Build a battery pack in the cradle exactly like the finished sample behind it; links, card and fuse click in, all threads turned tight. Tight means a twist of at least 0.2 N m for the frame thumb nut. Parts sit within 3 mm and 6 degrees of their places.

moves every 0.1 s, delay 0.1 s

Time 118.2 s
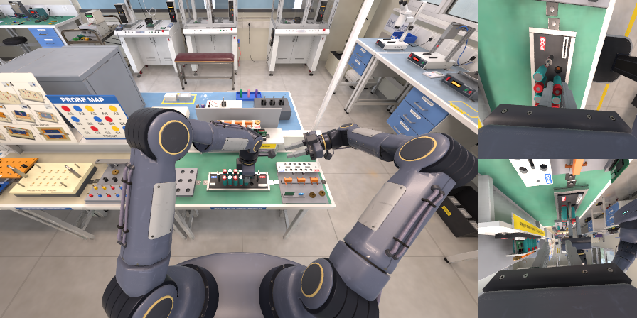C551 R545635370409542500500500400032e594569304 L505660353499600500501500400017e460555309 E500550

L499501499
L499504499500500500510
L499504499500500500508
L499501499
hold
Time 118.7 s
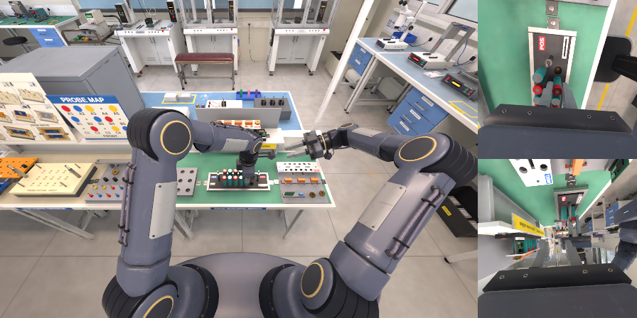C551 R545635370409542500500500400032e594569304 L505661353499600500501500400025e460556309 E500550

hold
hold
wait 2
L499487499
L496475500500500499505
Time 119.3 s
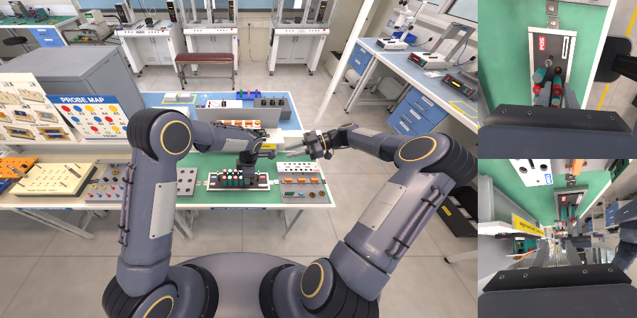C551 R545635370409542500500500400032e594569304 L505661353499600500501500400025e460555308 E500550

L486468502
L473471504500500500500
L460480506
L451491508
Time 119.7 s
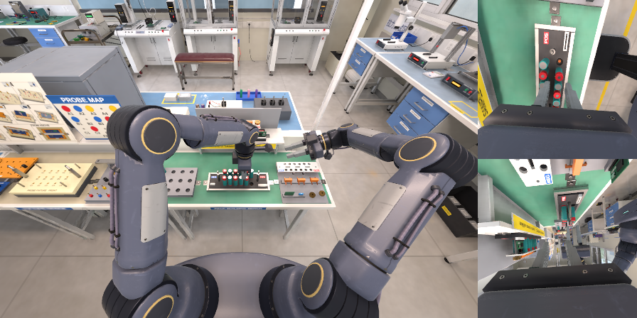C551 R545635370409542500500500400032e594569304 L498649355500600500501500400030e452550304 E500550

L446497510
L446499510
L447499509e471500498
L446500509
